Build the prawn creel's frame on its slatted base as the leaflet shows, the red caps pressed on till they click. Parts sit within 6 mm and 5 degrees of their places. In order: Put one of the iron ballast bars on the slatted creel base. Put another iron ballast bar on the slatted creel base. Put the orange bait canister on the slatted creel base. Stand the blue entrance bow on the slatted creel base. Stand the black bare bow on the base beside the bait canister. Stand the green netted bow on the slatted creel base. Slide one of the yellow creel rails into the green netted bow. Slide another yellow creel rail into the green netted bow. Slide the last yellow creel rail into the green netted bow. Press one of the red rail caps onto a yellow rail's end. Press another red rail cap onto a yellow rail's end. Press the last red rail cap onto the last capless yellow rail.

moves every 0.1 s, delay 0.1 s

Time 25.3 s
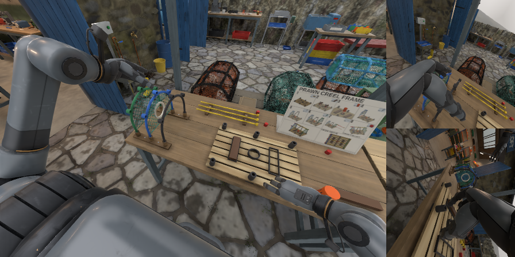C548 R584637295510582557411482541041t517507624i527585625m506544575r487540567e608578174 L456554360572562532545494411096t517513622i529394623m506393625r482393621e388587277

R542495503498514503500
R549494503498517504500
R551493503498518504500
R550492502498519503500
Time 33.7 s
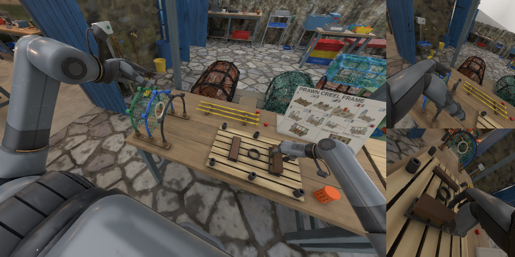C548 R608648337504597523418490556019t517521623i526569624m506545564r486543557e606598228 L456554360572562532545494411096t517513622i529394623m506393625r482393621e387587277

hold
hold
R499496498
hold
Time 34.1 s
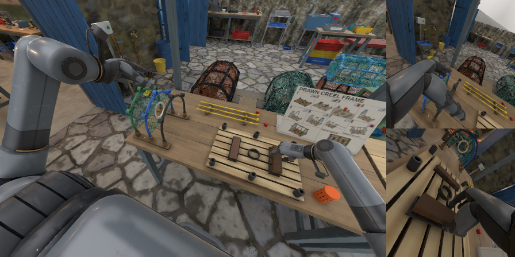C548 R608649337504597523418490556019t517521623i526569624m506545564r486543557e606598228 L456555360572562532545494411096t517513622i529394623m506393625r482393621e387587277

hold
R499496500500499500500
hold
R499496499
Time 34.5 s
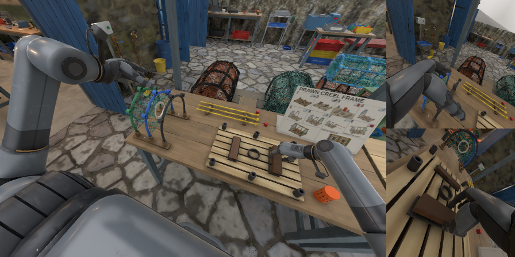C548 R608649337504597524418490556019t517521623i526569624m506545564r486543557e606598228 L456554360572562532545494411096t517513622i529394623m506393625r482393621e387587277

hold
hold
hold
R499494498
hold
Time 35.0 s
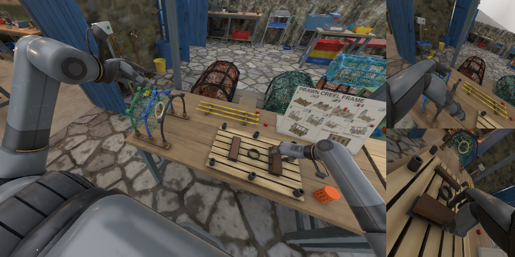C548 R608649336504597523418490556019t517521623i526569624m506545564r486543557e606598229 L456554360572562532545494411096t517513622i529394623m506393625r482393621e387587277

R499495499
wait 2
R499497500
R498499501
R498501501500501500500
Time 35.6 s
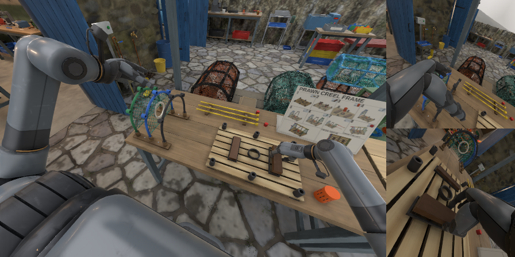C548 R608649336504597523418490556019t517521623i526569624m506545564r486543557e606598228 L456554360572562532545494411096t517513622i529394623m506393625r482393621e387587277

R498502500
R499502499
R500501499
R500501499
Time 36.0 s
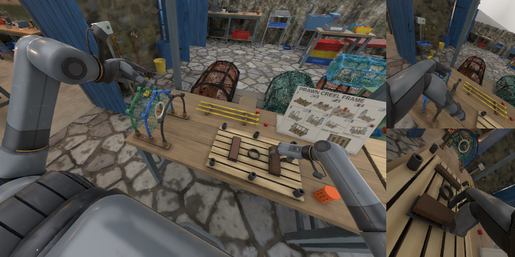C548 R607651337504597523418490556019t517521623i526569624m506545564r486543557e605599229 L456554360572562532545494411096t517513622i529394623m506393625r482393621e387587277

R499501500
R499501499
R499501499
R500502499
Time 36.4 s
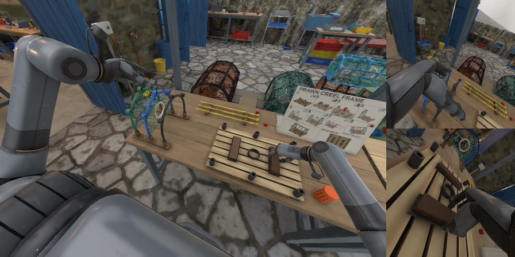C548 R607653337504597524418490556019t517521623i526569624m506545564r486543557e605599229 L456554360572562532545494411096t517513622i529394623m506393625r482393621e387587277

R500502499
R500502500500500501500
hold
hold
R499505500t506529491i497468487
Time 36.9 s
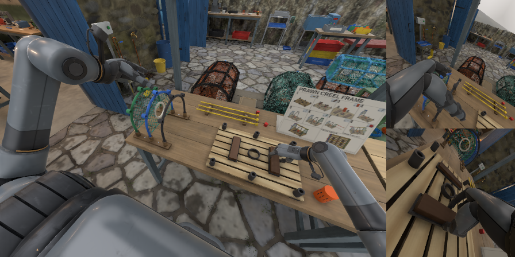C548 R608653337505597524418490557019t516522623i526570624m506545564r486543557e605599230 L456554360572562532545494411096t517513622i529394623m506393625r482393621e388587277

Rt501505499i499494499
R500505500t500499500i500501500
Ri500501500
Rt501498500i500502500
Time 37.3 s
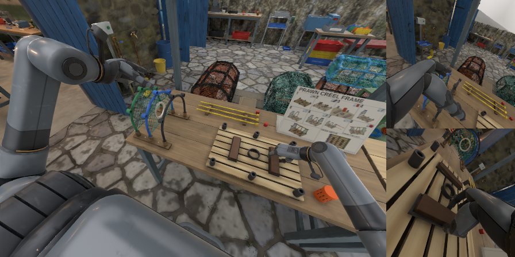C548 R608653338505597524418490557022t515520623i526572625m506545564r486543557e605599230 L456554360572562532545494411096t517513622i529394623m506393625r482393621e388587277

R500504499t501498500i500502500
R500499498t501491500i501507500m500499503r500499503
R500491496t501486501i501512500m500499507r500499505
R501479493t502481500i502516500m500499507r500499505
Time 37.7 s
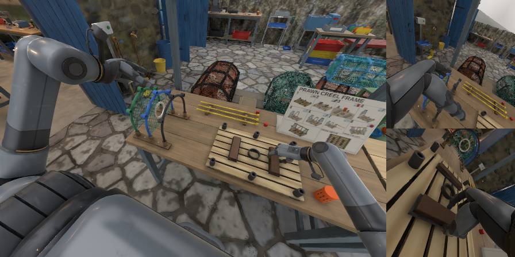C548 R607653337504597523418490557029t516514623i526577625m506544566r487542558e605599229 L456555360572562532545494411096t517513622i529394623m506393625r482393621e388587277

R504471488502500499500t501485500i502517500m500500506r500499505
R512474475505502496500t500490500i501512500m500500504r500499505
R521481463508503494500i501505500m500500503r500499504
R526487456510504493500t500499500 L501499499
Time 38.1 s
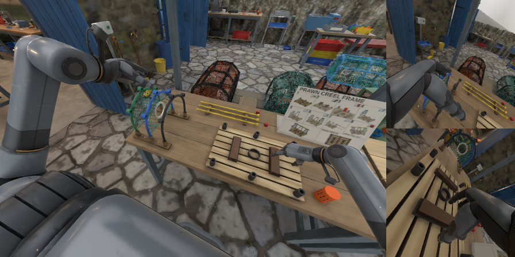C548 R611642329509595529419490558057t517497623i528596625m506543573r487541565e609597220 L456555360572562532545494411096t517513622i529394623m506393625r482393621e388587277

R527490454511505492500
R525492454511505492500 L500500500
R524494454511504492500
R524496454511505491500
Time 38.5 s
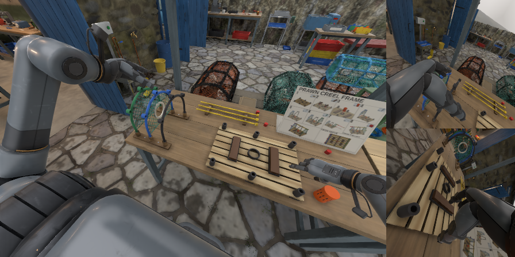C548 R624637307524586545422489562057t517497623i528596625m506543574r487540566e606593189 L456554360572562532545494411096t517513622i529394623m506393625r482393621e388587277

R525497453511505491500
R525499453511505491500
R526502457511506492500
R523510477508504494500
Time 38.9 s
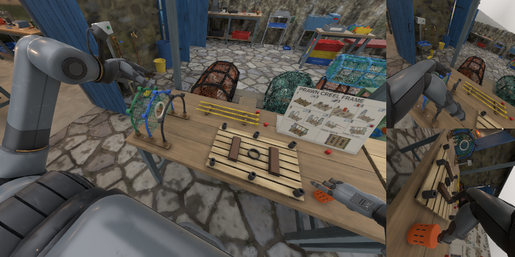C548 R634636290537575555425489565057t517497623i528596625m506543574r487540566e598592173 L456554360572562532545494411096t517513622i529394623m506393625r482393621e388587277

R520518497504502497500
R514518509501501499500
R508514510
R503506505
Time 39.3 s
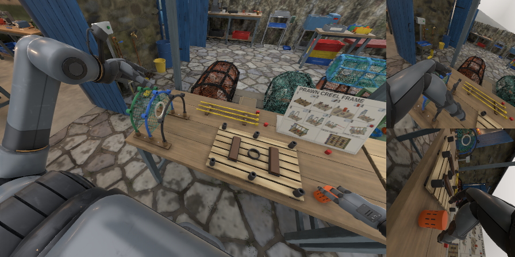C548 R642642288541570558427488567057t517497623i528596625m506543574r487540566e593596171 L456554360572562532545494411096t517513622i529394623m506393625r482393621e387587277

hold
hold
hold
R500501501
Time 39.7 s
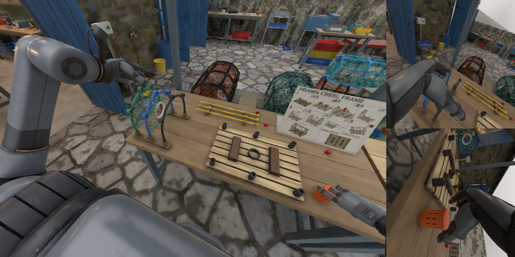C548 R642643289542570558427488567057t517497623i528596625m506543574r487540566e594597173 L456554360572562532545494411096t517513622i529394623m506393625r482393621e388587277

L500500500
R500500500
hold
hold
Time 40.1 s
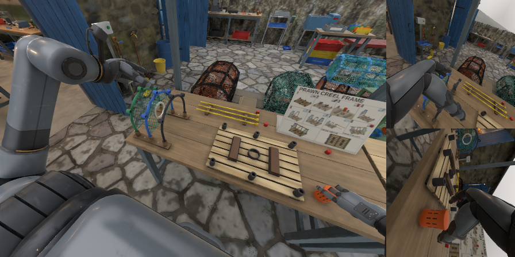C548 R642643289542570558427488567057t517497623i528596625m506543574r487540566e594597173 L456554360572562532545494411096t517513622i529394623m506393625r482393621e388587277

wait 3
R500500500
R500501500
hold
hold
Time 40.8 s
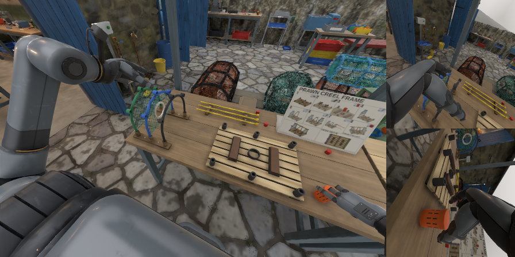C548 R642643289542570558427488567057t517497623i528596625m506543574r487540566e594597173 L456554360572562532545494411096t517513622i529394623m506393625r482393621e388587277

hold
R502501502t500507501i500496500
R503503505
R505506508t500506500i500496500
R507508509500500499500t500503500i500496500
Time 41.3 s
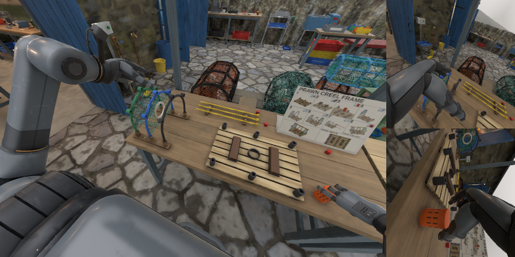C548 R643644291541570558427488567049t517502624i528592625m506543574r487540566e594598175 L456554360572562532545494411096t517513622i529394623m506393625r482393621e388587277

R506506508t500503500i500496500
R504504506t500504500i500496500
Ri500496500
Rt500503500i500496500
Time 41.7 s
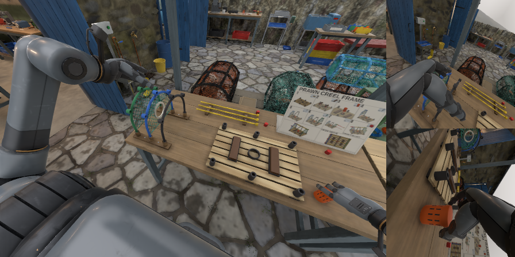C548 R646647294542570558427489567043t517506624i527588625m506543574r487540566e596599179 L456554360572562532545494411096t517513622i529394623m506393625r482393621e387587277

Rt500503500i500496500
Ri500496500
Ri500496500
Rt500502500i500495500
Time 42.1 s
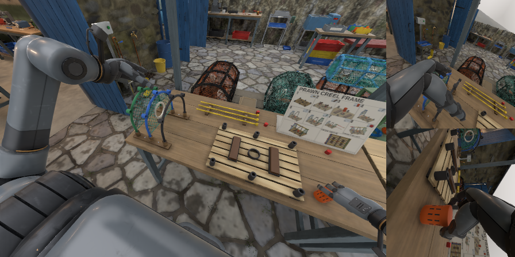C548 R646646294542570558427489567037t517509624i527583625m506543574r487540566e596599179 L456554360572562532545494411096t517513622i529394623m506393625r482393621e388587277

Ri500495500
Rt500502500i500495500
Rt500503500i500495500
Rt500501500i500497500
Rt500508499i499492498m500500498r500500498
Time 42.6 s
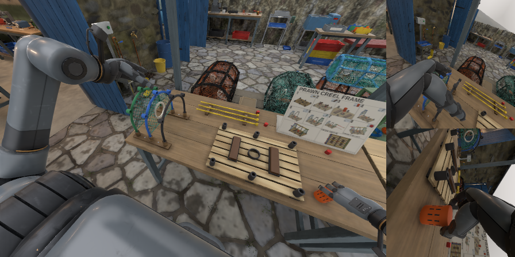C548 R646646294542570558427489567033t517511624i526577625m506543574r487540566e596599179 L456554360572562532545494411096t517513622i529394623m506393625r482393621e388587277

Rt500514498i499487497m500500497r500500497
R500499500t501516498i499486497m500500497
R500494500t502517498i499484497m500500497r500500497
R500486500m500500497r500500497
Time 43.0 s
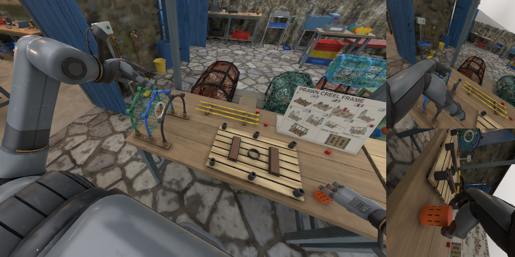C548 R645646294542570558427489567031t516512623i526576625m506543571r487540564e596599179 L456554360572562532545494411096t517513622i529394623m506393625r482393621e387587277

R499475501m500500497r500500497
R495468505m500500497r500500497
R483472516
R472478527500501500500m500500497r500501497
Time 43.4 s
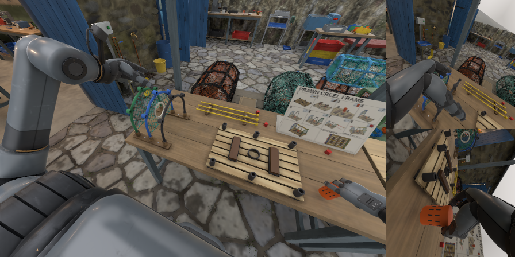C548 R644635295542570558427489567031t516512623i526576625m506544567r487541560e598596177 L456554360572562532545494411096t517513622i529394623m506393625r482393621e387587277

R465484533
R462487535
R461490535m500501498r500501499
R461491534
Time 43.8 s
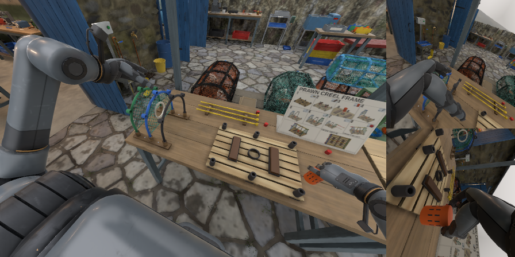C548 R628628310543570557427489568031t516512623i526576625m506544565r487542557e600597181 L456554360572562532545494411096t517513622i529394623m506393625r482393621e388587277

R461492533
R461493533
R460494534
R460495533
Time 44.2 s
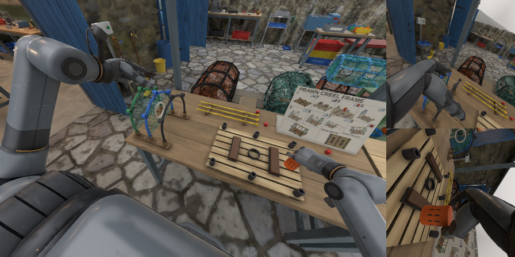C548 R611625325543570557427489568031t516512623i526576625m506545563r486542557e599604193 L456554360572562532545494411096t517513622i529394623m506393625r482393621e387587277

R460496532e483520536
R459498532
R459500532
R462504530t504517498
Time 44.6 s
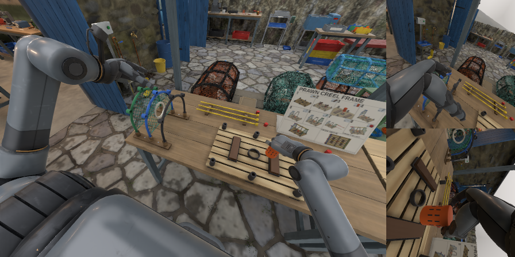C548 R591624341543570557427489568031t516512623i526576625m506545563r486542557e590614213 L456554360572562532545494411096t517513622i529394623m506393625r482393621e388587277

R474515520
R486525509
R496523502
R500516500
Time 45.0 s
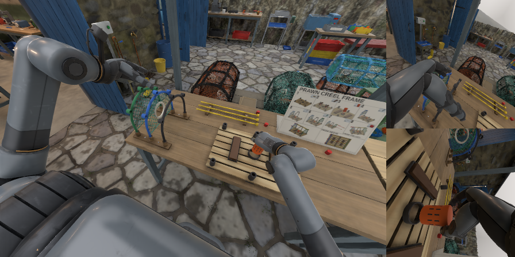C548 R583632347543570557427489568031t517512623i526576625m506545563r486542557e585617218 L456555360572562532545494411096t517513622i529394623m506393625r482393621e388587277

R500509499
hold
hold
hold
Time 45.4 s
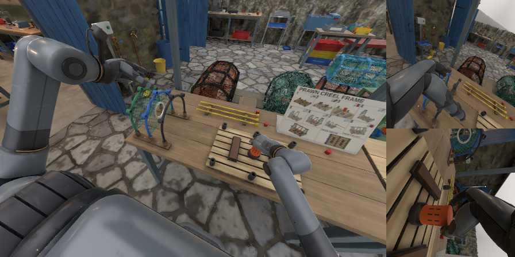C548 R583635347543570557427489568031t517512623i526576625m506545563r486542557e584618217 L456555360572562532545494411096t517513622i529394623m506393625r482393621e388587277

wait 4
R500501500
R500503500499500501500
R500505500
R500505500499500500500
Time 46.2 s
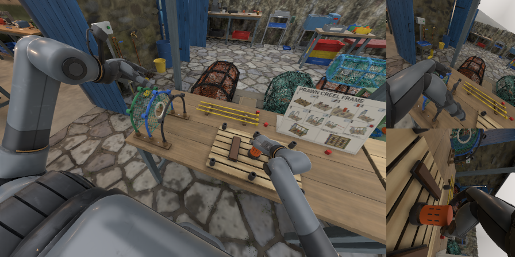C548 R583636347542570557427489568031t517512623i526576625m506545563r486542557e584618217 L456555360572562532545494411096t517513622i529394623m506393625r482393621e388587277

R499506499
R499505500
R500505500
R500505500
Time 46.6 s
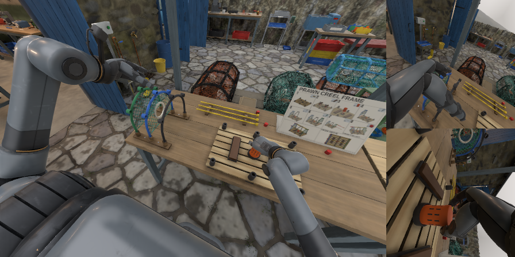C548 R583638347542571556427490568031t517512623i526576625m506545563r486542557e584618217 L456555360572562532545494411096t517513622i529394623m506393625r482393621e388587277

R500506499
R500506499t501516498
R500505500
R500505500
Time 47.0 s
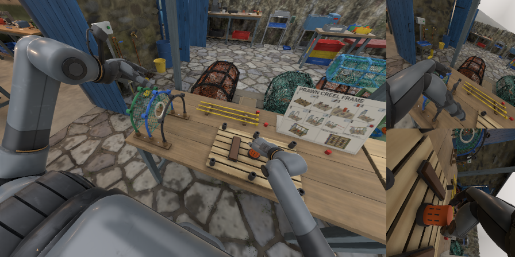C548 R583641347542571556427489568031t517512623i526576625m506545563r486542557e583618217 L456555360572562532545494411096t517513622i529394623m506393625r482393621e388587277

R500504500
hold
hold
hold
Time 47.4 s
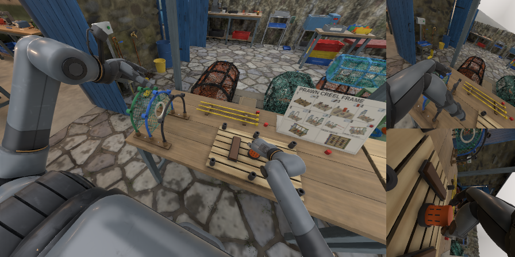C548 R583642347542571557427489568031t516513623i526576625m506545563r486542557e583618217 L456554360572562532545494411096t517513622i529394623m506393625r482393621e388587277

hold
Lm500509501r500504501
Lm500534493r502523500
Rt504516499 Li500501500m500555472r505557482
Lm500549458r504559456
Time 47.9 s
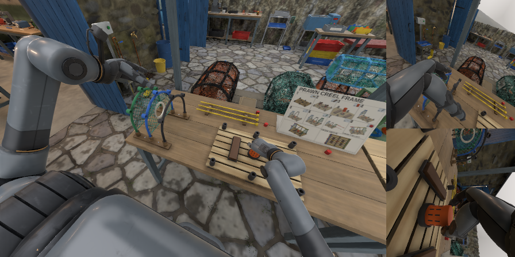C548 R583642347542571557427489568031t516513623i526576625m506545563r486542557e583618217 L456555360572562532545494411090t517513622i529394624m506418621r484410622e388587277

Lm500526463r502537451
hold
Lm500502493r500502489
Lm500500495r500500494
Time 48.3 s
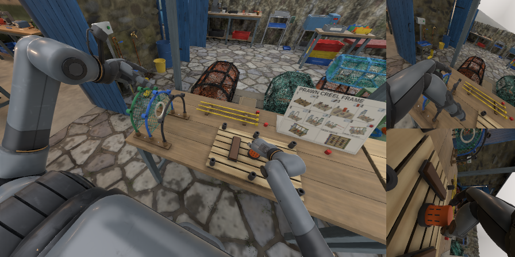C548 R583642347542571557427489568031t517512624i526576625m506545563r486542557e583618217 L456554360572562532545494411071t517513622i529395624m506456579r487460571e388587277

R500500500500500500500 Lm500500496
hold
hold
hold
R500500500
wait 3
Rt502514499i499486498
R500502500t501506500i500494500
R501503500t500499500i500501500
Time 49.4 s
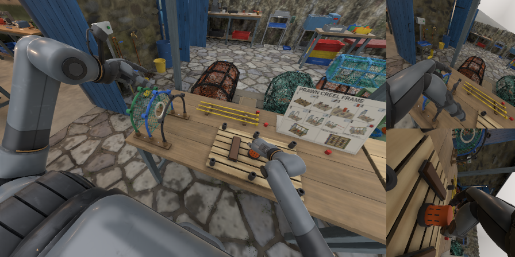C548 R583642347542571557427489568032t517512624i526576625m506545563r486542557e583618217 L456554360572562532545494411071t517513622i529395624m506456575r487460567e388587277

R501504499t500499500
R501503500499500500500t500498500i500502500
Ri500502500
Rt500496500i500504500m500500501
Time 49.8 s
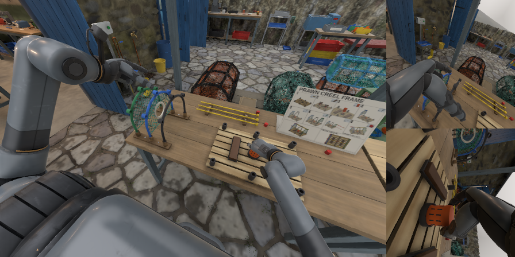C548 R583643347542571556427490568035t517510624i526578625m506545563r486542557e583618217 L456555360572562532545494411071t517513622i529395624m506456575r487460567e388587277

Rt500491500i501510500m500499505r500499505
Rt500491500i501512500m500500506r500498506
Rt500494500m500500506r500498507
R500500500m500500506r500499505
